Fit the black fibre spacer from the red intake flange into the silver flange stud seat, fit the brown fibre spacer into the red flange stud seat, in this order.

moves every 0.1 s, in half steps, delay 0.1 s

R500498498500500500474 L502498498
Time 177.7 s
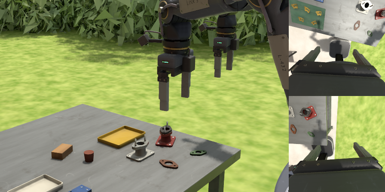C518 R573591599500600500550500587110e628509548 L523583494500600500550500587110e560506427

R493504495502500502500
R478512488503498505500
R456522481505494509500 L500500498
R435534474508490513500
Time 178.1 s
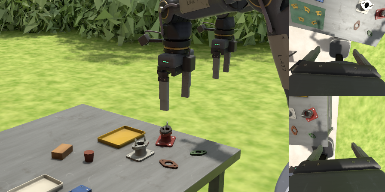C518 R570593598498600501549500587089e628510547 L523583494500600500550500587110e560506427

R420542469509490518500
R412546466509488520500
R412544466511486522500
R412546464510486524500
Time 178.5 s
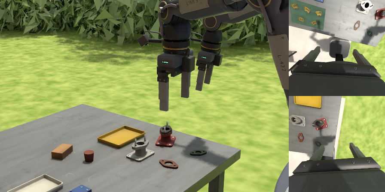C518 R552603591485599507542500591084e622511548 L523583494500600500550500587110e560506427

R412550464508488526500
R412554466508488526500
R418560469508488526500
R424564470508488524500
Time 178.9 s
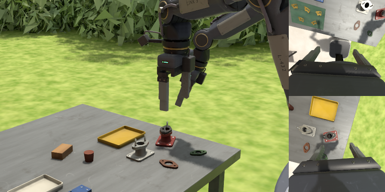C518 R533614584467594511533500595084e613515549 L523583494500600500550500587110e560506427

R439564476507488521500 L502498498
R456562483505490517500
R477552490504494513500
R493536495
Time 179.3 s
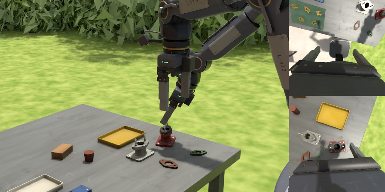C518 R521628580454588512525500597084e603522552 L523583494500600500550500587110e560506427

R500520498499498504500
hold
hold
hold
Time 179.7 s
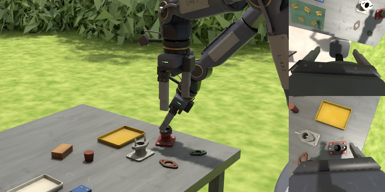C518 R520632580451587512524501597084e601525555 L523583494500600500550500587110e560506427

hold
hold
hold
R502498498
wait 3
R502508500
R502516500502500500500
R500516500
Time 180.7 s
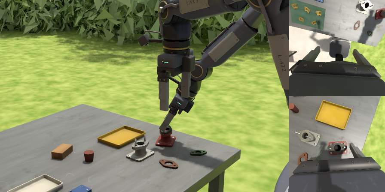C518 R521633580451587512524501597084e601525555 L523583494500600500550500587110e560506427

R500512500
hold
hold
hold
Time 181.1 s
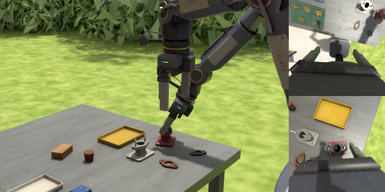C518 R520636580451587512524500597084e599527556 L523583494500600500550500587110e560506427

R502498498500500500477
hold
hold
hold
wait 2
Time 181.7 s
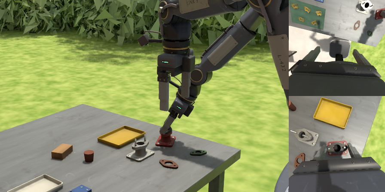C518 R521636580451587512524500597069e599527556 L523583494500600500550500587110e560506427

hold
R500500498500500500492
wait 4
R502488498
R502478498
R502470498
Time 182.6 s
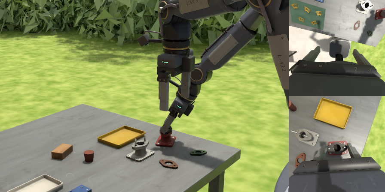C518 R521634580452587512524500597069e599526556 L523583494500600500550500587110e560506427

R500470498
R501468496500502500500
R495468491500506500500
R480472473500514500500
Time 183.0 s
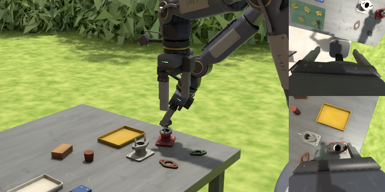C518 R520628580452587513525500597069e602523554 L523583494500600500550500587110e560506427

R463476452502522500500
R449482435502528500500
R444488429502532500500
R444498429500532500500
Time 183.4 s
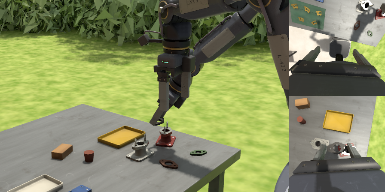C518 R512624569454587521541500591069e594520538 L523583494500600500550500587110e560506427

R446502431500532500500
R454508442500526500500
R466514456500520500500
R482520473500512500500
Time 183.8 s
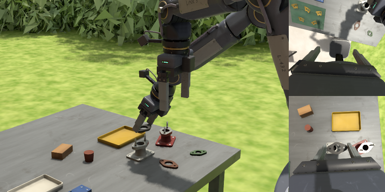C518 R501625556460587530560500580069e582525515 L523583493500600500550500587110e560506427

R495520491500506500500
R500512498
hold
hold
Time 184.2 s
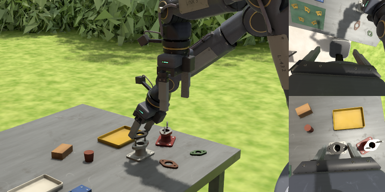C518 R499629553462587532563500577069e578529510 L523583494500600500550500587110e560506427

hold
R504500501
R504504501
R502504500
R502506498
R502506498
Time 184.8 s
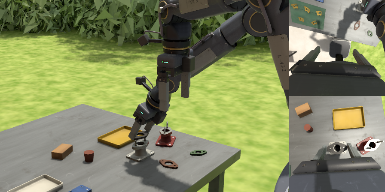C518 R499629553462587532563500577069e578530510 L523583493500600500550500587110e560506427

R502506500
R502504498
hold
hold
